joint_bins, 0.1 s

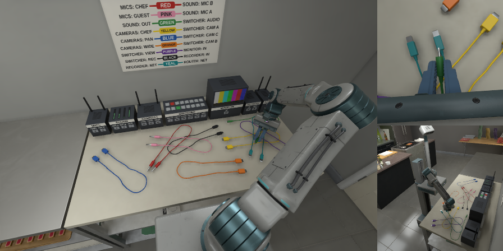R joints 65 55 38 87 -26 73 -153, 435 -312 74, -29 31 -91, 74 68 0, 11. Torso joints 588. Base. Camera 0 134 738, 66 -13 -74, -20 -98 0

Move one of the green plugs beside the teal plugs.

127 131 126 131 121 123 122 1 128 128 128 128
